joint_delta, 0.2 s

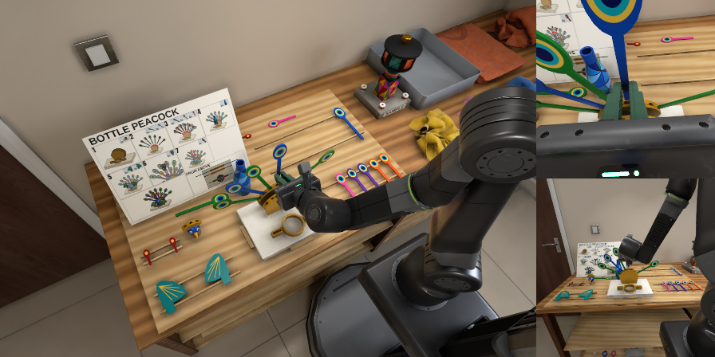R joints -44 24 126 -116 42 149, 461 242 187, 86 0 -50, 0 -100 0, 9. Torso joints 377. Base. Camera 62 513 944, 46 -27 -85, -48 -88 2

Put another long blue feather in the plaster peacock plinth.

R502512501485505518491 B500500500
